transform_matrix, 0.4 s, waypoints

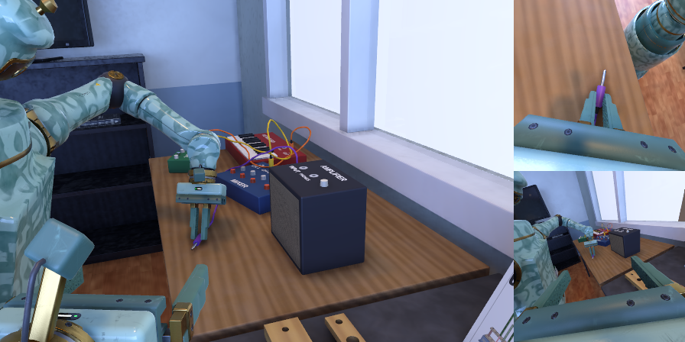R 323 -298 262, 37 92 -14, 93 -37 0, 110. L 441 255 17, -20 -41 -89, -90 44 0, 13. Base. Camera 350 -649 471, 24 92 -32, 96 -27 -5
right matrix: 0.050 0.928 0.368 0.323 0.127 -0.372 0.920 -0.298 0.991 0.001 -0.136 0.262; gripper: 0.110
left matrix: -0.395 -0.896 -0.202 0.441 -0.799 0.444 -0.405 0.255 0.453 0.001 -0.892 0.017; gripper: 0.013
base: 0.000 0.000 0.000

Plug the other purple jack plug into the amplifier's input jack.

right matrix: 0.049 0.928 0.368 0.323 0.127 -0.372 0.920 -0.298 0.991 0.001 -0.136 0.262
left matrix: -0.395 -0.896 -0.202 0.441 -0.800 0.443 -0.405 0.255 0.452 0.001 -0.892 0.053; gripper: 0.000
